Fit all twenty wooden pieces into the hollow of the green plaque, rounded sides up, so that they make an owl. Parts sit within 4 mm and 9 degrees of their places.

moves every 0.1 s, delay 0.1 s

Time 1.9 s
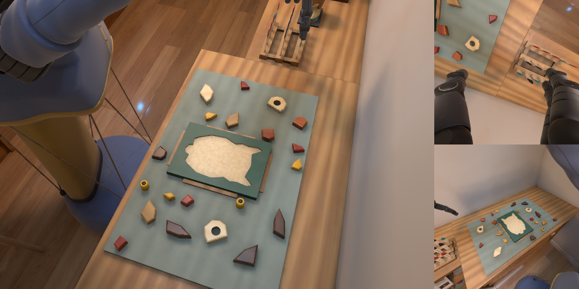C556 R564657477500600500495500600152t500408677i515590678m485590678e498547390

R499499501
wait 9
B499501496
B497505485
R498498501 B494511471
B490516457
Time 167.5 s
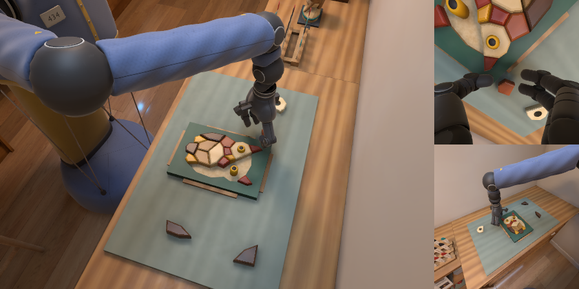C556 R533707402500600500470500595048t500464659i515535660m485534660e445592345

R527499552499540499500e531494549
R527501552500540499500e529492552
R525503547500537499500e525499546
R521504540500532499500e522511536
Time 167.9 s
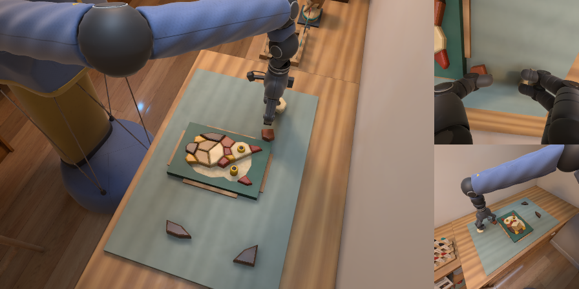C556 R545707424500600500528500596048t500464659i515535660m485534660e458589366

R516506530500524499500e517517525
R511505520500516499500
R505503511500509500500
R501500505
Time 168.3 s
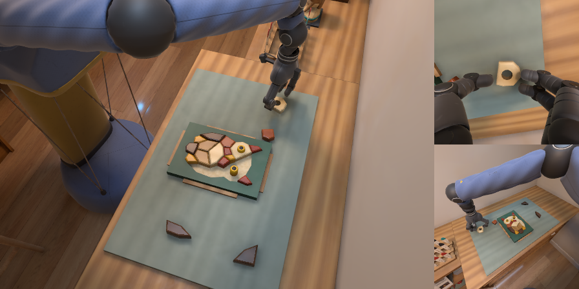C556 R553710437500600500561500579048t500464659i515535660m485534660e466593378

hold
hold
hold
R500501500500502499500
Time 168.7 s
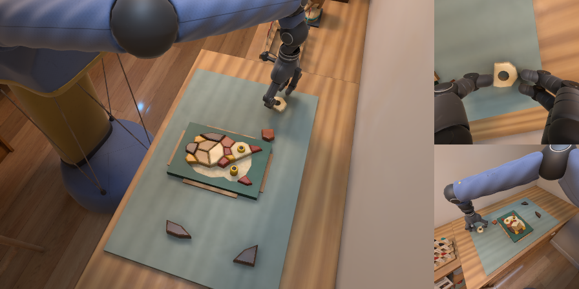C556 R553710438500600500563500578048t500464659i515535660m485534660e466594379

R499503498500504499500
R499506498500504500500
R499508500
R499509501500501500500
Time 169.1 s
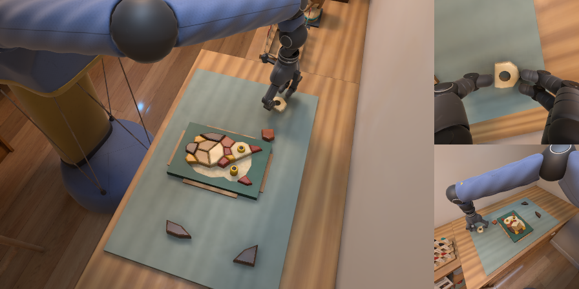C556 R553712437500600500567500575048t500464659i515535660m485534660e466595377

R499508501
R499506501
R500503501
hold
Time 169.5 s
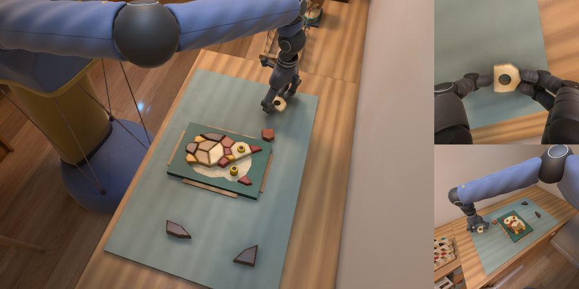C556 R553715437500600500567500574048t500464659i515535660m485534660e467598377

hold
R499499501
hold
Rt500503500i500496500m500496500
Rt500504500i500495500
hold
Ri500500499m500499500
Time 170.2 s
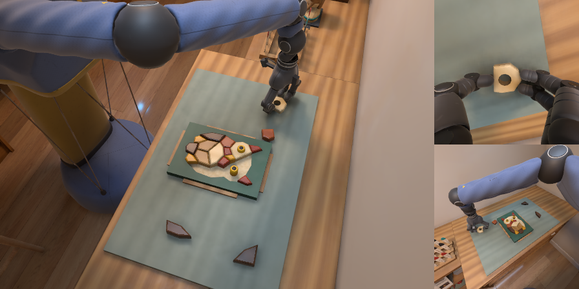C556 R553716437500600500567500574044t500466659i515532660m485532660e467598377

Rt500504499i500498499m500498499
Rt500506498i500497498m500496498
Ri500496499
Rm500495498
Ri500495498
R500497502
R500495501
R499492501t500506497
R499492501
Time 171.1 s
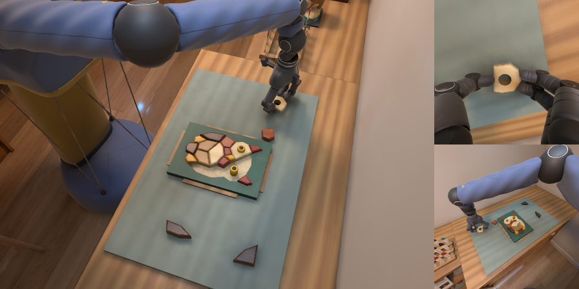C556 R553715437500600500567500574043t500467659i515532660m485532660e467598377

R499494502
hold
hold
R500499501
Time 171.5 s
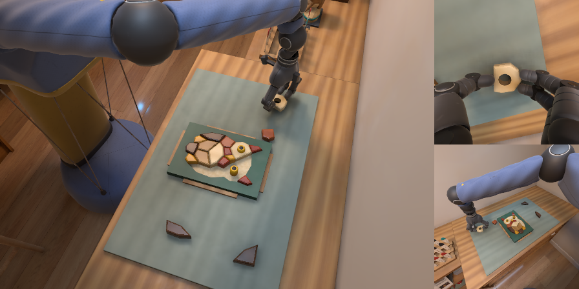C556 R553713437500600500567500574043t500467659i515532660m485532660e466597377

R500498501
R500494501e500494504
R499489501e499486506
R498484499500498500500e497479507
R496481496500494500500e495479503
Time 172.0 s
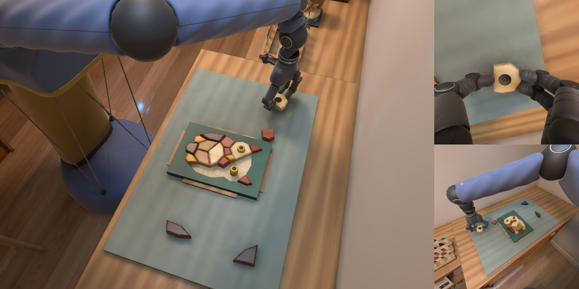C556 R553711437501600500567500574043t500467659i515532660m485532660e466593378

R493482490500486500500
R489486482500479500500
R484492474500470501500
R480497467500462501500e483489475
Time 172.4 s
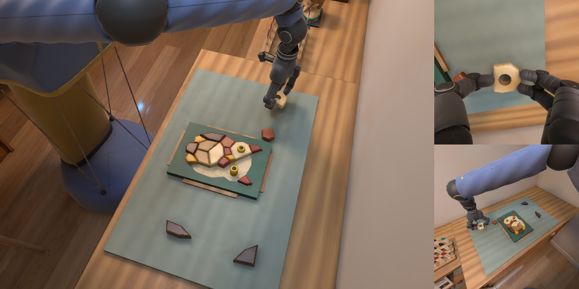C556 R550705433501600500552500585043t500467659i515532660m485532660e462584375

R478499464500457500500e480488472
R477499462500456500500e478483474
R477498462500454500500e478480478
R477498461500454500500e478480480
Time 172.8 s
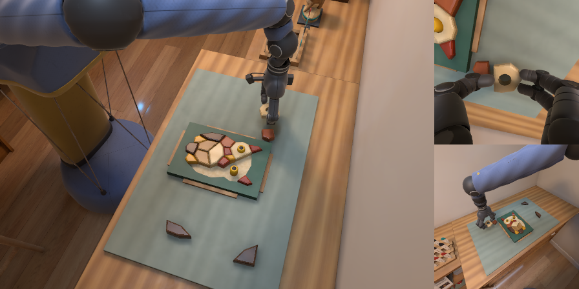C556 R542704417501600500496500600043t500467659i515532660m485532660e453577364

R477499461500454501500e478481482
R477499462500455501500e479481485
R477498462500454500500e478480486
R477498461500454500500e478481487
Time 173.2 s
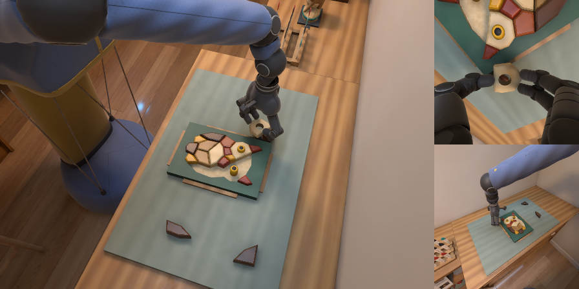C556 R532704401500600501435500576043t500467659i515532660m485532660e443568357

R476498462500454500500e479482489
R477499462500454500500e479483490
R477499462500455500500e480483492
R478499464500457500500e482487491
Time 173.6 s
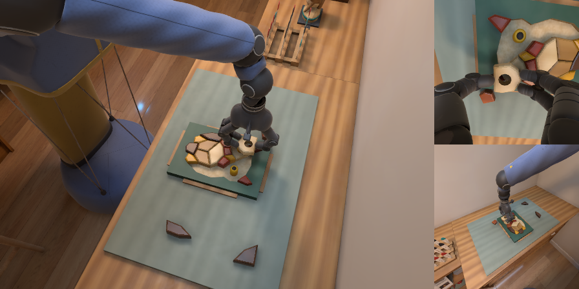C556 R523704384500600501402500519043t500467659i515532660m485532660e433559351

R482499470500463500500e483498484
R485499476499470500500e485509477
R490500484499480500500e489512479
R494499490500488500500e494510486
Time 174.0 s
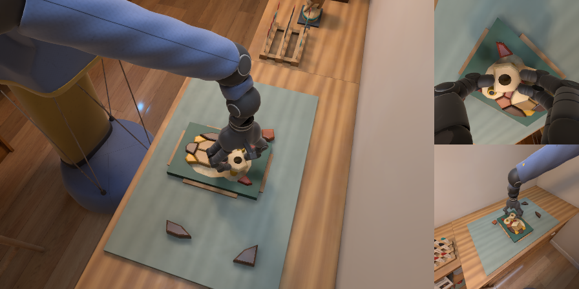C556 R515705371500600501406500465043t500467659i515532660m485532660e425556345

R497499497500494500500e499507494
hold
R499498502499500500500
hold
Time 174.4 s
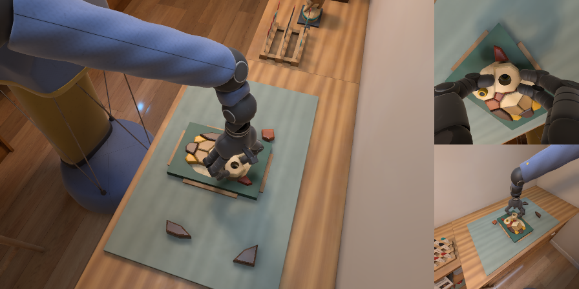C556 R513705368500600501411501454043t500467659i515532660m485532660e422558341

R500499501
R500500501i500496499e502508495
R500502501e502512492
R500503501e502514491
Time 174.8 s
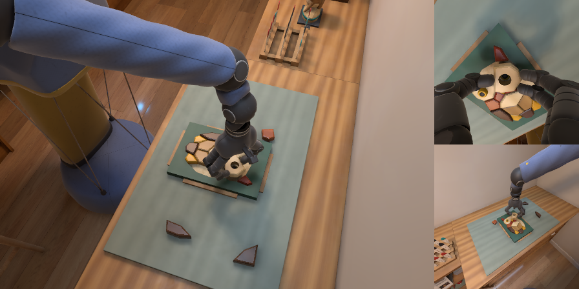C556 R513705368500600500411500455043t500467659i515532660m485532660e422559341

R500504502e503513493
R500504502e502511494
R499505501e503511495
R499505501e502512494
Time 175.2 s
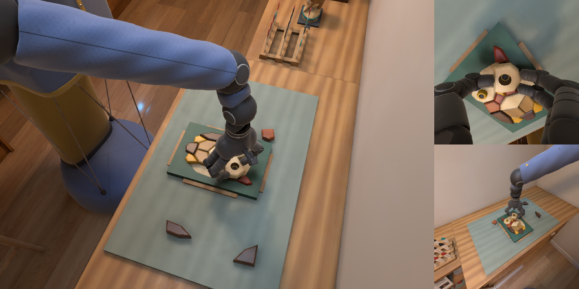C556 R513707368500600500411500455043t500467659i515532660m485532660e423563338

R500504501e502512494
R500504501e502512494
R499504501e503512494
R499505502e503512494
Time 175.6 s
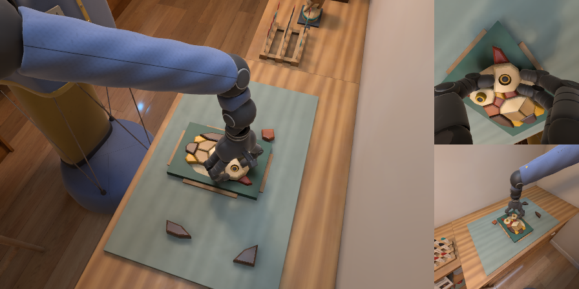C556 R513709367500600500411500455043t500467659i515532660m485532660e423567336

R500504502e503512495
R500504501e502513495
R499504501e501514493
R499503501e501515492
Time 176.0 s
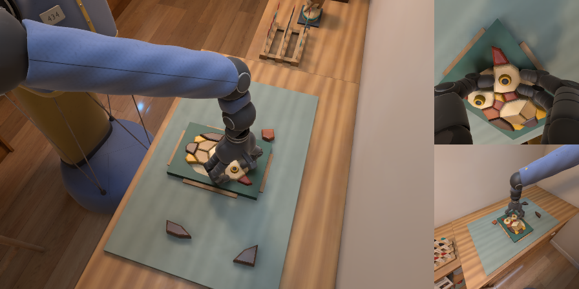C556 R513712368500600500411500455043t500467659i515532660m485532660e423570334

Re500514492
hold
hold
hold
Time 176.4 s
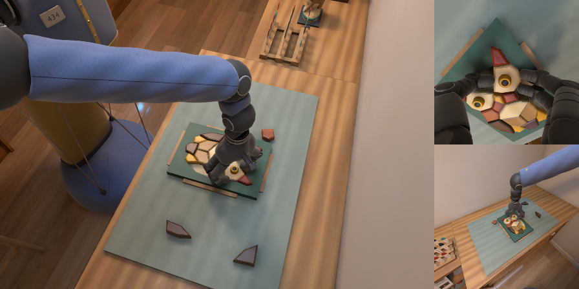C556 R513713367500600500411500455043t500467659i515532660m485532660e423575331

Rt500503499i500498500m500498499
Rt500499500i500501500m500501500
Rt500498500i500502500m500502500
hold
Rt500498500
hold
R500496502e500506497
R500492502e498506495
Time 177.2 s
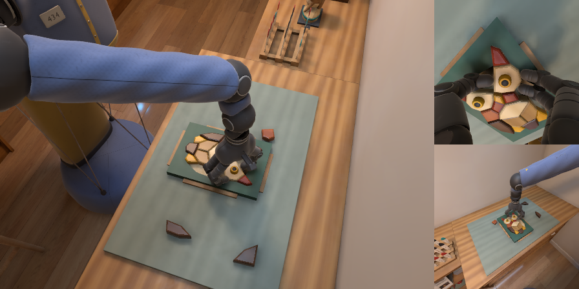C556 R513713367500600500411500455047t500464659i515534660m485534660e423574331

R499489500500502500500e497508493
R500487499500505500500e496507493
R500489496500511500500e497509493
R501490493500518500500
